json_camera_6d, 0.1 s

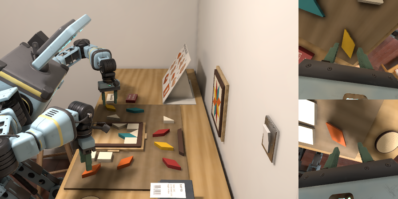R -234 236 1251, 1 92 39, 49 34 -81, 52. L -216 15 1847, 0 92 38, -93 14 -33, 52. Base. Camera 1600, -1 -92 -39
{"right": {"position": [-0.234, 0.236, 1.251], "rotation": [0.873, -0.200, 0.444, 0.487, 0.335, -0.807], "gripper": 0.052}, "left": {"position": [-0.216, 0.015, 1.847], "rotation": [0.358, 0.357, -0.863, -0.934, 0.139, -0.330], "gripper": 0.052}, "base": [0.000, 0.000, 0.000]}

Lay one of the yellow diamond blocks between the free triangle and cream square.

{"right": {"position": [-0.234, 0.236, 1.251], "rotation": [0.873, -0.200, 0.444, 0.487, 0.335, -0.807], "gripper": 0.052}, "left": {"position": [-0.215, 0.027, 1.853], "rotation": [0.362, 0.356, -0.861, -0.932, 0.141, -0.334], "gripper": 0.052}, "base": [0.000, 0.000, 0.000]}
